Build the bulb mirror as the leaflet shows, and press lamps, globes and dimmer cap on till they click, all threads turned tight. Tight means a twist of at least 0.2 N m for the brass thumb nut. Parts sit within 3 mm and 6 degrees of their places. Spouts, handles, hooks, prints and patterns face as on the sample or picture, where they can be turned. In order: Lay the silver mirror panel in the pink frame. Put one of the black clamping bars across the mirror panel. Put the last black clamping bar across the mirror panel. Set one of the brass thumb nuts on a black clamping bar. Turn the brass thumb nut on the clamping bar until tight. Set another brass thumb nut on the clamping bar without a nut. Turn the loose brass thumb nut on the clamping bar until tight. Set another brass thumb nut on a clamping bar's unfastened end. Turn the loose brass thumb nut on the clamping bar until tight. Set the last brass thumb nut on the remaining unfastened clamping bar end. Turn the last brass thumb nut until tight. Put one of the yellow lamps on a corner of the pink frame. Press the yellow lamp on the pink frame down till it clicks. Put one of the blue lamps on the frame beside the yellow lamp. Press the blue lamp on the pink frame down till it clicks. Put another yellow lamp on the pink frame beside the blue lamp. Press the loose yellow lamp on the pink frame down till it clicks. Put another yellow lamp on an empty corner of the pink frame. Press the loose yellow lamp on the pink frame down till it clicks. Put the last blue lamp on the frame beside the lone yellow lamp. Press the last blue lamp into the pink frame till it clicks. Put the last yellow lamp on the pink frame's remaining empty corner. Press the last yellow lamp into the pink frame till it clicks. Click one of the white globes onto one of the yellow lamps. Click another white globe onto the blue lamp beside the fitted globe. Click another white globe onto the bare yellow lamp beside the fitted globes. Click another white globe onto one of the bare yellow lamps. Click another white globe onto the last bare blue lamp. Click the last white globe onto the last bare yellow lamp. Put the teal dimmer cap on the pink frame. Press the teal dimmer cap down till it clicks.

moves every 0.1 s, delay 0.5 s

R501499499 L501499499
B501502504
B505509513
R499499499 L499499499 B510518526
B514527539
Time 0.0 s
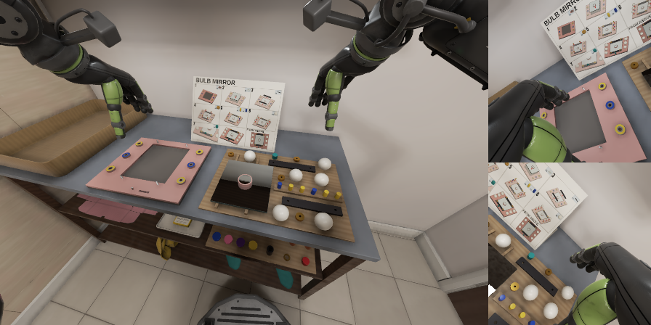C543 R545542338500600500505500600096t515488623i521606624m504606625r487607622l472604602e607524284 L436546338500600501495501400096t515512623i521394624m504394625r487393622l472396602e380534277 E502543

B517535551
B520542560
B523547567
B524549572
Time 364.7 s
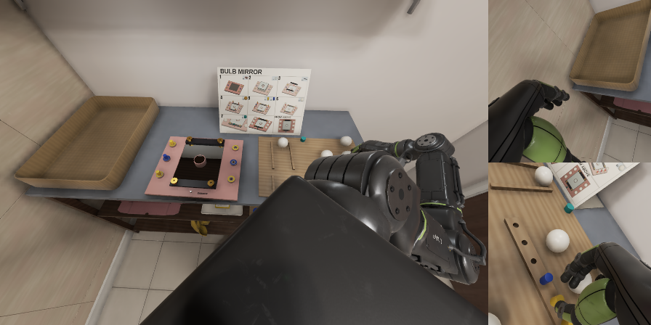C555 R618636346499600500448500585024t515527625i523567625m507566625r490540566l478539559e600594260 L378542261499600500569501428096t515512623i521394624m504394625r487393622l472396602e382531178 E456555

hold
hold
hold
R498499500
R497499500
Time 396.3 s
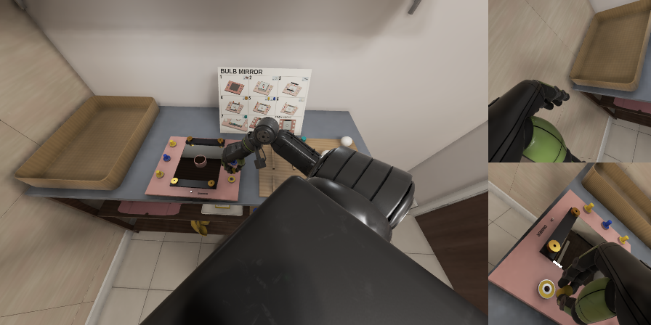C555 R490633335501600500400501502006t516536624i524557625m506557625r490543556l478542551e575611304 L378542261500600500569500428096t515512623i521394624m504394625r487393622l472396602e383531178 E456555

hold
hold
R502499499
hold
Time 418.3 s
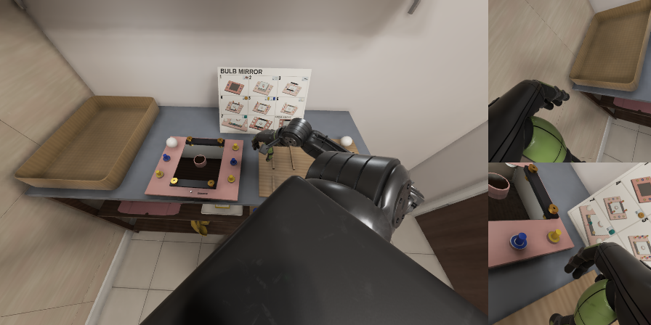C555 R522630352499600501443499582059t515510624i523584625m506583625r490540566l479539559e598597289 L378542261500600500569500428096t515512623i521394624m504394625r487393622l472396602e382531178 E456555

R549504475e479500452
R548504475e483495460
R547504476e480501470
R544505478e478507478
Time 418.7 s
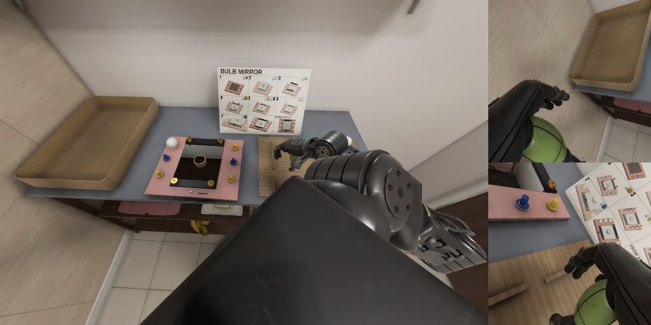C555 R543631341499600501443499582059t515510624i523584625m506583625r490540566l479539559e601593260 L378542261500600500569501428096t515512623i521394624m504394625r487393622l472396602e382531178 E456555

R536507482499499499500e482509488
R526507488e487510495
R515505494e493506499
R507503499e499501500
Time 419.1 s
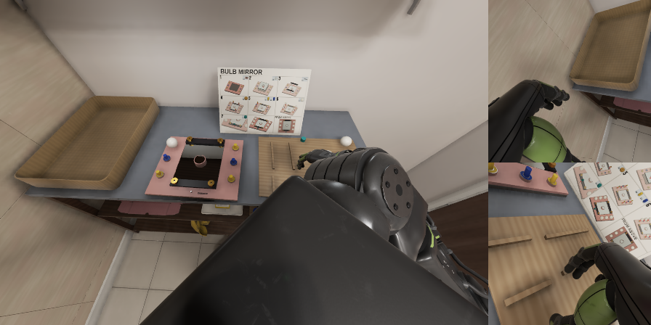C555 R564633330499600500443499582059t515510624i523584625m506583625r490540566l479539559e592593238 L378542261500600500569501428096t515512623i521394624m504394625r487393622l472396602e382531179 E456555

hold
hold
R499500500500500500500
hold
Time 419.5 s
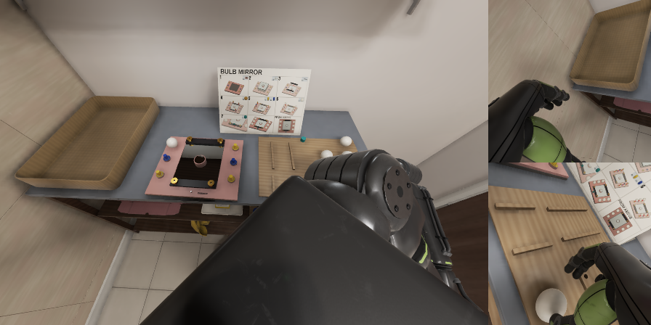C555 R580635322500600500442500581059t515510624i523584625m506583625r490540566l479539559e584596232 L378542261499600500569501428096t515512623i521394624m504394625r487393622l472396602e382531179 E456555

hold
hold
hold
R499500501
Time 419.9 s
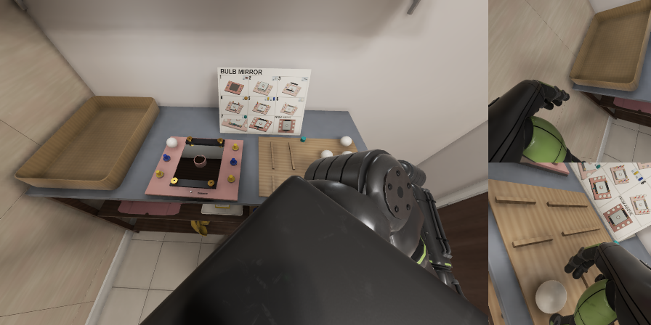C555 R582636322500600500442500581059t515510624i523584625m506583625r490540566l479539559e583597232 L378542261499600500569501428096t515512623i521394624m504394625r487393622l472396602e382531179 E456555

hold
R499500501
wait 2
R499504500
R499510500
R499515500
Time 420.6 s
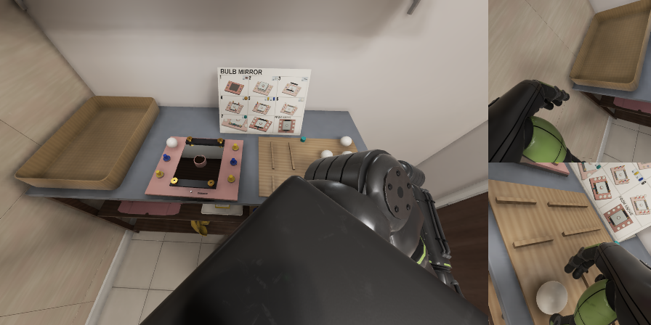C555 R582636322500600500442500581059t515510624i523584625m506583625r490540566l479539559e583597232 L378542261500600500569501428096t515512623i521394624m504394625r487393622l472396602e382531179 E456555

R499517500t500506500i500494500m500495500
R499513501
R500508501
Rt500504500i500496500m500495500
R500501500t500504500i500496500
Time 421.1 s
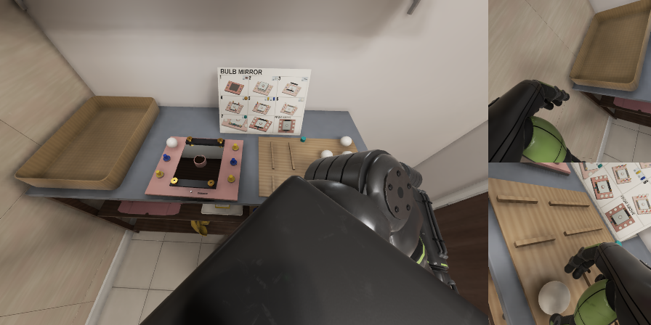C555 R581639322500600500442500581059t515510624i523584625m506583625r490540566l479539559e582598232 L378542261500600500569501428096t515512623i521394624m504394625r487393622l472396602e382531179 E456555

Ri500496500m500496500
Rt500499500i500496500m500501500
Rt500504500i500499500m500498500
Rt501513499i500496500m500494499r500500497l500500498
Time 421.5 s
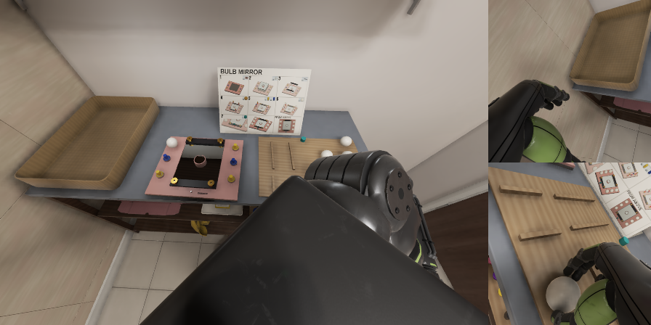C555 R581644322500600500442500581048t515515624i523578625m506579625r490540566l479539559e580600232 L378542261500600500569501428096t515512623i521394624m504394625r487393622l472396602e382531179 E456555

Rt502522496i499492499m500490498
Ri499491498m500490497r500500497l501500497
Rt501522495i499488498m500488497r500500497
Rr500500497l501501498
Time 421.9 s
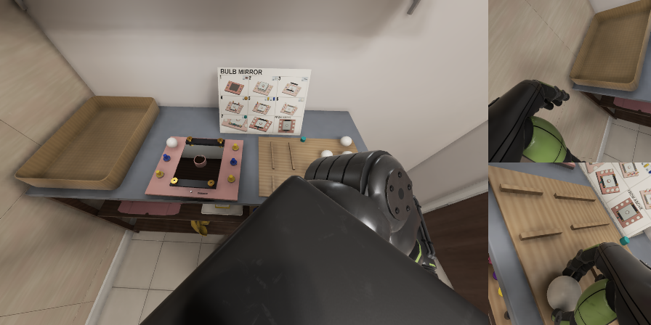C555 R581645322500600500442500581044t515516624i523575625m506576625r490540566l479539559e580600232 L378542261500600500569501428096t515512623i521394624m504394625r487393622l472396602e382531179 E456555

Rr500500497l500500498
R499499501r500500497l500500498
R497496501
R492492503r500501497l500501498
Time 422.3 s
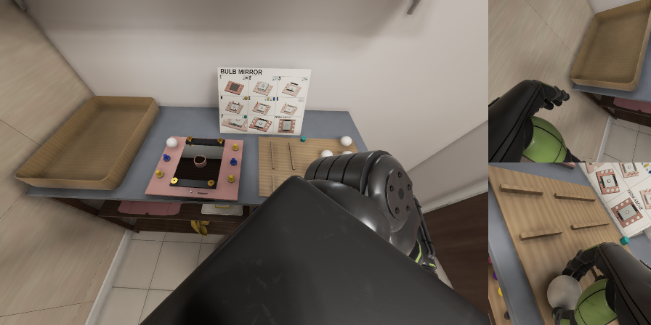C555 R581645322500600500442500581041t516519624i524575625m506575625r490540563l479539557e580600232 L378542261500600500569501428096t515512623i521394624m504394625r487393622l472396602e382531179 E456555

R483485505
R473479507
R466476509r500501499l500501498
R462476511
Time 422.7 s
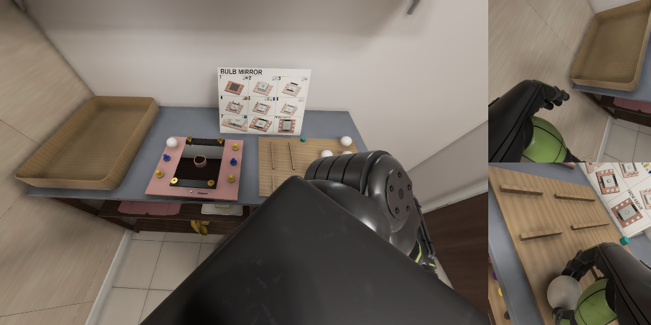C555 R581644322500600500442500581041t515519624i524574625m507575625r490540560l479540554e580600232 L378542261500600500569501428096t515512623i521394624m504394625r487393622l472396602e382531179 E456555

R459479514e502513520
R458484517t502522495r499501499e501517527
R456489521e500520535
R454493524e506516542
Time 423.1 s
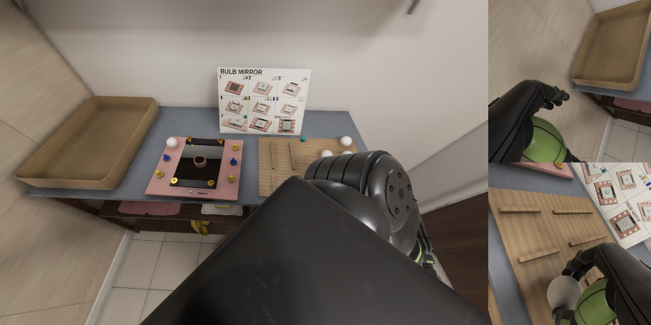C555 R572637324500600500442500581041t515519624i524574625m507575625r490541557l479541552e581600232 L378542261499600500569501428096t515512623i521394624m504394625r487393622l472396602e382531179 E456555

R452495525500500501500e509512548
R451496525
R452496525
R451495526
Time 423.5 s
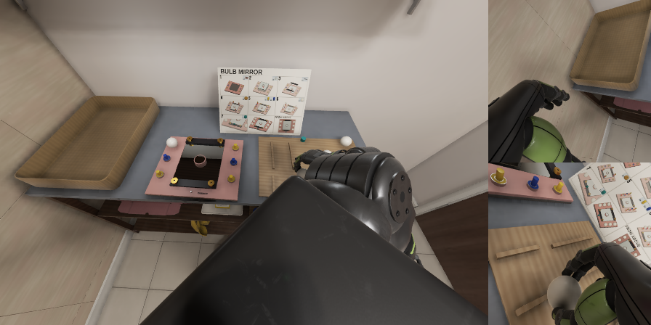C555 R554629330500600500442500581041t515519624i524574625m507575625r490542556l478541551e582605241 L378542261499600500569501428096t515512623i521394624m504394625r487393622l472396602e382531179 E456555

R452495525
R452496524
R452496524
R453495524
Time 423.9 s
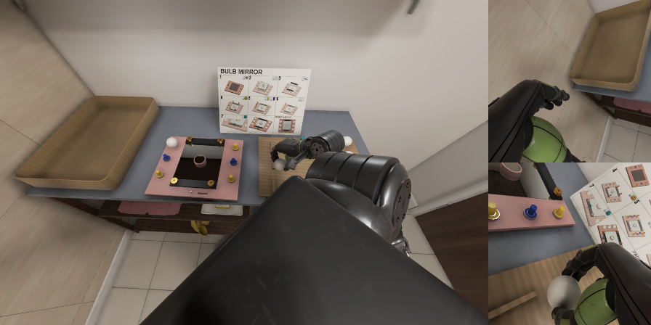C555 R533627341500600500442500582041t515519624i524574625m507575625r490542556l478541551e583611261 L378542261499600500569501428096t515512623i521394624m504394625r487393622l472396602e382531178 E456555

R452495524e460503540
R452495523e457501535
R451496519e457499529
R451497514
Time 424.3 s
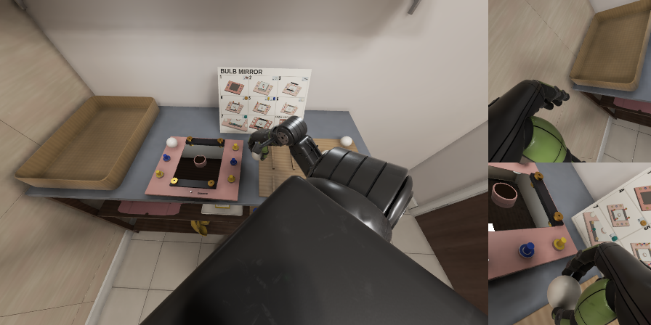C555 R512626352500600500443500582041t515519624i524574625m507575625r490542556l478541551e574618286 L378542261500600500569501428096t515512623i521394624m504394625r487393622l472396602e382531178 E456555

R450499506
R448501499
R447503495
R447503493 L501499499
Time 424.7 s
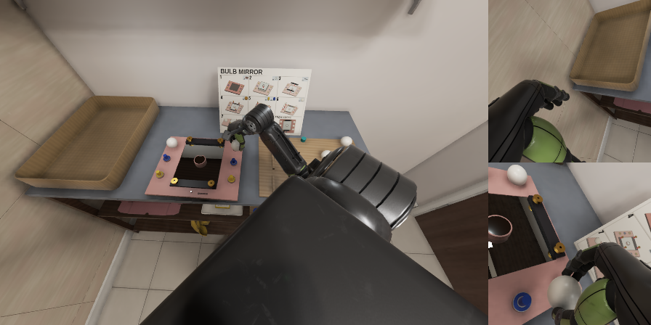C555 R491625363500600500443500582041t515519624i524574625m507575625r490542556l478541551e557619304 L378542261500600500569500428096t515512623i521394624m504394625r487393622l472396602e383531178 E456555

R448503493
R448503493e463490506
R448503493e468485512
R448503494e470481516
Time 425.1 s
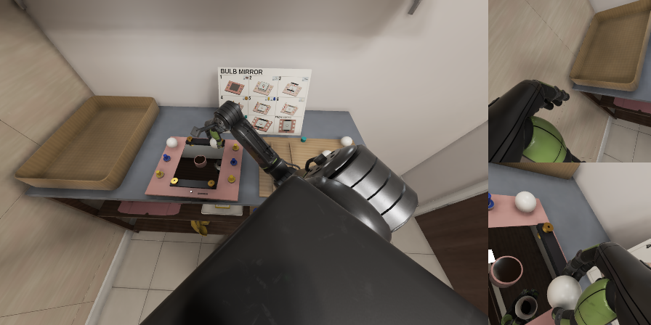C555 R469625365500600500443500582041t515519624i524574625m507575625r490542556l478541551e539618312 L378542261500600500569500428096t515512623i521394624m504394625r487393622l472396602e383531178 E456555

R449503494e471476519
R452504495e473474519
R460505498e475475515
R469506500e478481508
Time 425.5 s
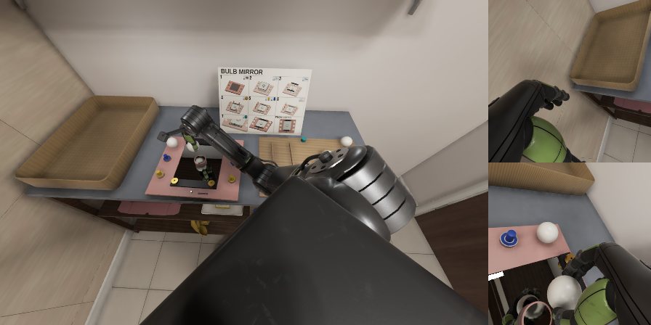C555 R445627363500600500443500582041t515519624i524574625m507575625r490542556l478541551e522616314 L378542261500600500569500428096t515512623i521394624m504394625r487393622l472396602e383531178 E456555

R482505501
R492503501
hold
hold
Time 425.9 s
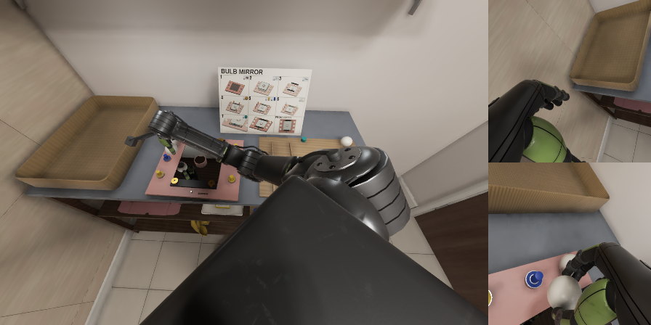C555 R423630361500600500443500582041t516519624i524574625m507575625r490542556l478541551e509606322 L378542261500600500569500428096t515512623i521394624m504394625r487393622l472396602e383531178 E456555

hold
hold
hold
hold
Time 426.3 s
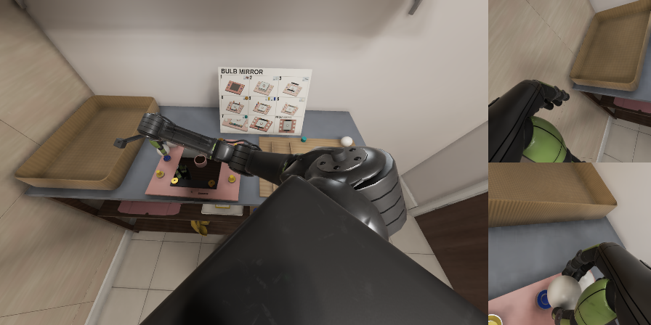C555 R415632361500600500443500582041t516519624i524574625m507575625r490542556l478541551e503600323 L378542261500600500569500428096t515512623i521394624m504394625r487393622l472396602e383531178 E456555

R502499500
R503498500
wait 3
R501502498
R500506497
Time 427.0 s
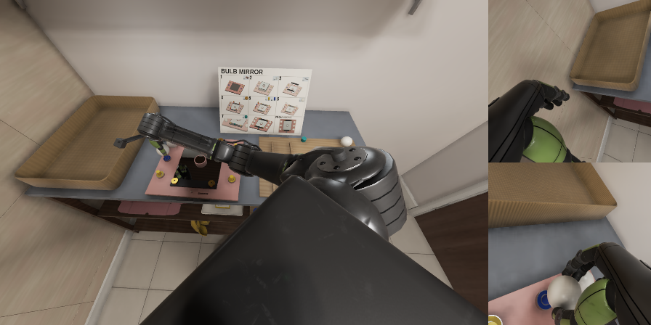C555 R415632361499600500443500582041t516519624i524574625m507575625r490542556l478541551e503600323 L378542261500600500569500428096t515512623i521394624m504394625r487393622l472396602e383531178 E456555

R499510496
R499513497
R501514498
R502513499
R501510500
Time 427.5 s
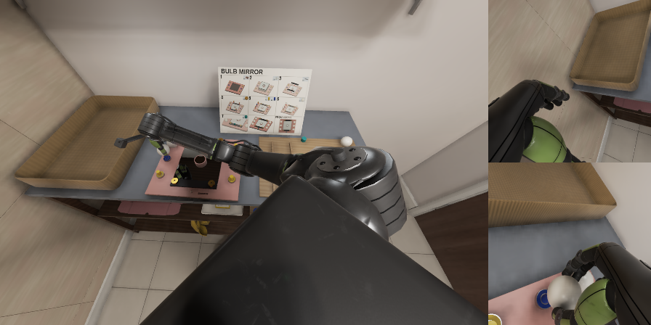C555 R416632361499600500443500582041t516519624i524574625m507575625r490542556l478541551e503601323 L378542261500600500569500428096t515512623i521394624m504394625r487393622l472396602e383531178 E456555

R501507500
R501505500
R502503500
hold
